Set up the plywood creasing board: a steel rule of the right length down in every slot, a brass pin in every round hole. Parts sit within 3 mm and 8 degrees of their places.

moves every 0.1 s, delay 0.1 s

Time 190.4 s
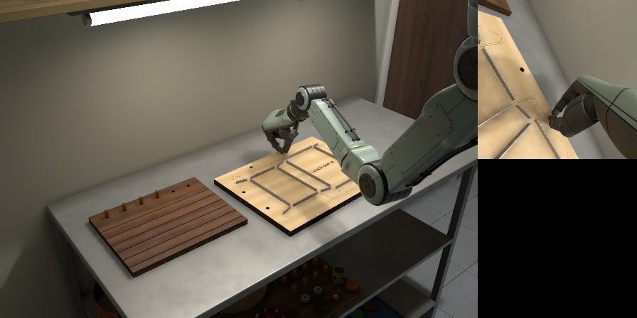C531 R534693590520594528419500559000t520542648i522566651m508554576r486551567e582656483

hold
Ri500501500
Rt500499500i500501500
Rt501497500i500504500
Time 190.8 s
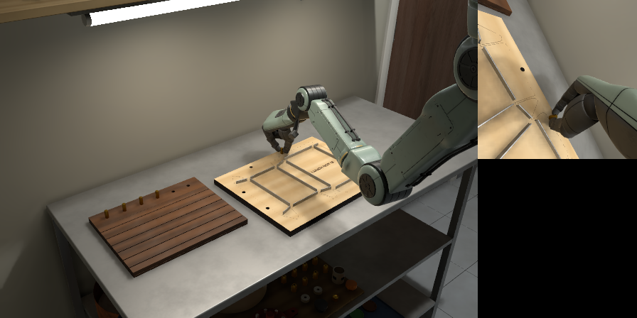C531 R534693590520594528419500559001t520540648i522567651m508554576r486551567e582656483

Rt500493500i499510499m500499503r500499503
Rt500493500i498512499m500500505r500497507
Rt500496500i498511499m500497507r500498509
R500498500i499504500m500499508
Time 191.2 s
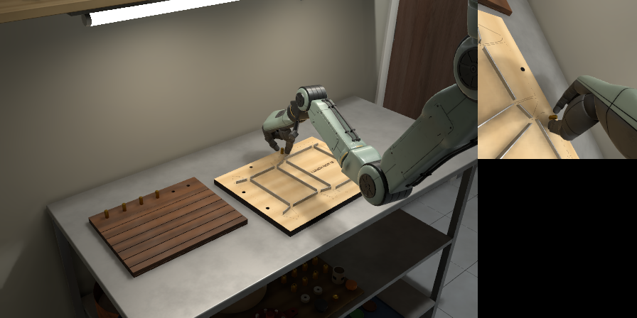C531 R534693590520594528419500559012t520534648i521577650m508553580r486549572e582656483

R500491500t500496500i499503500m500501505r500500505
R498484499m499502504
R491479495t500498500m499500503r500500502
R483480488m500500503r500500501
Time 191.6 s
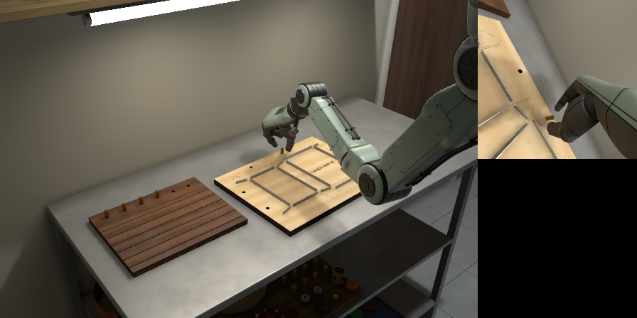C531 R533688589520594528419500559018t519530648i520582650m508553587r486549579e581656483

R471488479500501500500
R460496472
R452499467
R448500465499501500500
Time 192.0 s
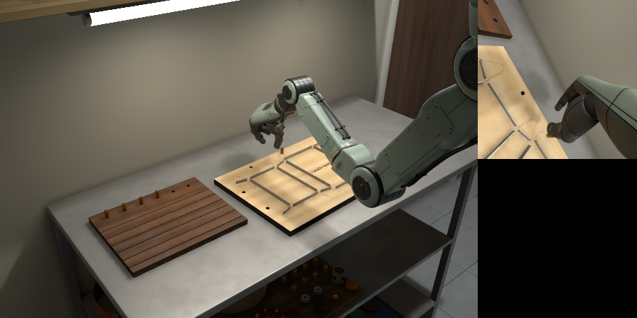C531 R518684580520594528420499560018t520531648i520582650m508553589r486549579e574656479

R448500464
R448500464
R447500463500500500500
R447500463500501500500
